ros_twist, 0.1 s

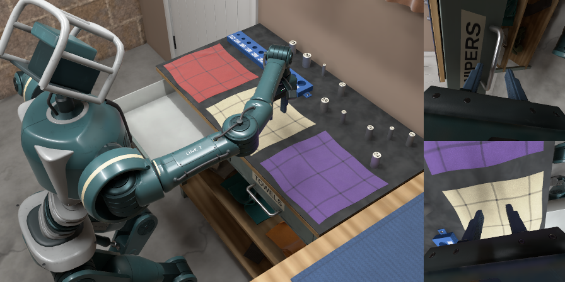R 607 -92 887, 0 0 -100, -100 -1 0, 44. L 166 226 700, 86 1 -51, -51 1 -86, 44. Base. Camera -112 -950 1884, 35 62 -71, 84 -54 -6

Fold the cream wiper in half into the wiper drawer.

right_twist: {linear: {x: 0.000, y: 0.000, z: 0.000}, angular: {x: 0.00, y: 0.00, z: 0.00}}
right_gripper: {position: 0.044}
left_twist: {linear: {x: 0.000, y: 0.000, z: 0.000}, angular: {x: 0.00, y: 0.00, z: 0.00}}
left_gripper: {position: 0.044}
cmd_vel: {linear: {x: 0.000, y: 0.000}, angular: {z: 0.00}}
